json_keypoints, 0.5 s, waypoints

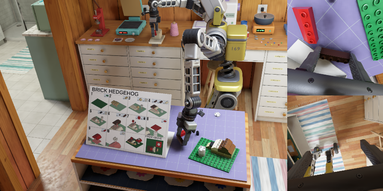R 488 -285 229, 0 0 -100, 0 -100 0, 110. L 171 623 42, 23 15 -96, -53 85 0, 63. Base. Camera 14 1709 1019, 24 -80 -55, -97 -24 -8
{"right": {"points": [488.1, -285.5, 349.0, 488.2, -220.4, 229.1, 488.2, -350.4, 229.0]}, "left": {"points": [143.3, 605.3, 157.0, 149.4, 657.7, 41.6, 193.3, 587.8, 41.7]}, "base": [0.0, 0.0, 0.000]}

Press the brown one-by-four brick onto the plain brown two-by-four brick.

{"right": {"points": [488.3, -285.0, 349.0, 488.4, -219.9, 229.1, 488.3, -349.9, 229.0]}, "left": {"points": [119.0, 624.4, 178.6, 153.3, 659.4, 63.2, 150.6, 586.9, 63.2]}}
